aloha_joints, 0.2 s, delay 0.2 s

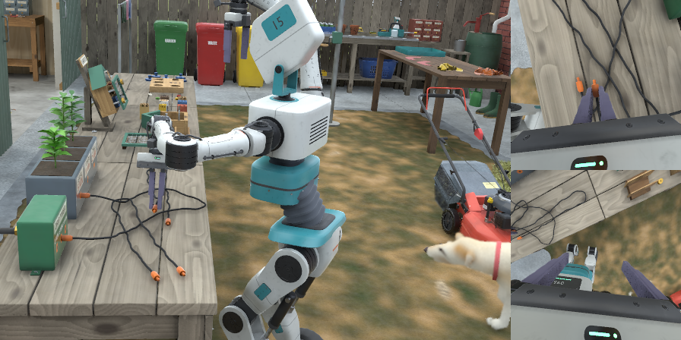R joints 169 13 -135 64 -19 115 -145, 341 -148 470, 0 0 -100, 0 -100 0, 128. L joints 95 76 -93 125 86 -109 164, 317 403 52, -15 30 -94, 90 44 0, 14. Torso joints 301. Base. Camera -698 1882 775, 39 -86 -31, -90 -43 6
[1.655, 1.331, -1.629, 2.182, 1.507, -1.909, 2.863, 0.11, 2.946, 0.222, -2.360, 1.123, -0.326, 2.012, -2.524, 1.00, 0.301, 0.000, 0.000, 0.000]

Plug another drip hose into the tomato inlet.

[1.753, 1.075, -1.645, 2.058, 1.495, -1.893, 2.538, 0.00, 2.952, 0.212, -2.378, 1.115, -0.315, 2.013, -2.535, 1.00, 0.300, 0.000, 0.000, 0.000]
